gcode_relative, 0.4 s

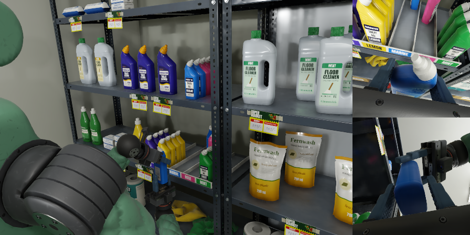R 716 -45 67, 0 0 100, -94 35 0, 55. L 730 -48 127, 78 -21 -59, -26 -97 0, 55. Base. Camera -236 -583 642, 86 41 -29, 41 -91 -6

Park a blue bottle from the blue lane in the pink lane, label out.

T1 G91 G1 X0.3 Y-0.5 Z0.1 A0.1 B0.1 C0.0 S19.1
T2 G91 G1 X0.4 Y0.1 Z-0.3 A0.0 B0.0 C0.0 S45.7
